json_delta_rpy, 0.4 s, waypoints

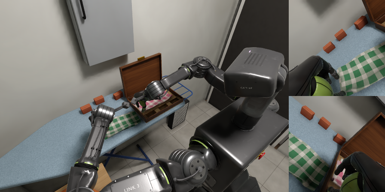R 446 134 984, -1 -1 -100, 100 1 -1, 17, tips 15 25 124, 15 70 125, 7 43 74, -10 40 66, -22 39 59. L 445 347 983, 0 0 -100, -100 -2 0, 17, tips 15 -25 125, 15 -69 126, 6 -43 74, -10 -40 66, -21 -39 60. Base. Camera -69 456 1626, 61 -41 -67, -57 -82 -1

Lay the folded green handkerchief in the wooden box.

{"right": {"position": {"x": -1.3, "y": 23.3, "z": 1.6}, "rotation": {"roll": 0.4, "pitch": -0.2, "yaw": 0.1}, "grip": 0.17, "thumb": {"thumb_x": 0.3, "thumb_y": 0.4, "thumb_z": 0.3}, "index": {"index_x": -0.1, "index_y": 0.1, "index_z": 0.0}, "ring": {"ring_x": -0.1, "ring_y": 0.0, "ring_z": -0.1}, "little": {"little_x": 0.3, "little_y": 0.0, "little_z": 0.1}}, "left": {"position": {"x": -1.9, "y": 23.2, "z": 1.2}, "rotation": {"roll": 0.4, "pitch": 0.4, "yaw": 0.2}, "grip": 0.16, "thumb": {"thumb_x": 0.2, "thumb_y": -0.4, "thumb_z": 0.0}, "index": {"index_x": -0.3, "index_y": -0.3, "index_z": 0.0}, "middle": {"middle_x": 0.0, "middle_y": 0.3, "middle_z": 0.3}, "ring": {"ring_x": 0.0, "ring_y": 0.0, "ring_z": 0.1}, "little": {"little_x": 0.2, "little_y": 0.0, "little_z": 0.1}}, "base": {"forward": 0.1, "left": 0.2, "turn_left": 0.0}}
